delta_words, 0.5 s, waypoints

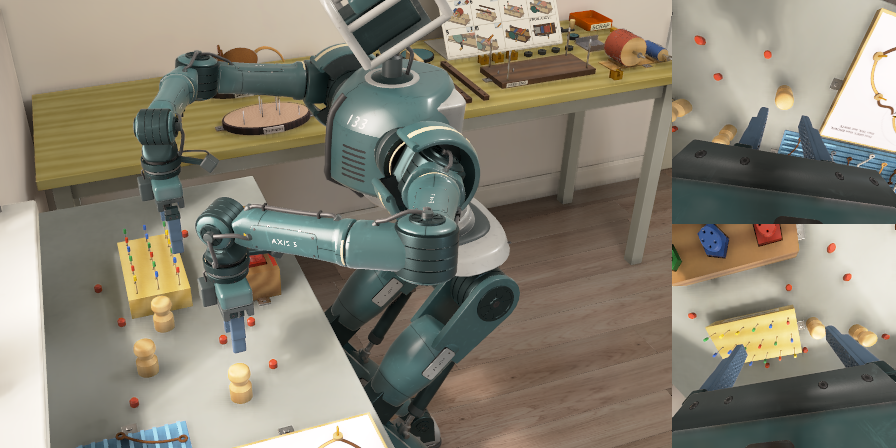R -322 807 1289, 0 100 0, 33 0 -94, 110. L -180 838 1022, 0 100 1, 34 1 -94, 44. Base. Camera 970, -1 53 85, 100 2 0

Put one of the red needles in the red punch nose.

R left 1 down 34 tipaway 0 close 50 L right 0 B500500500
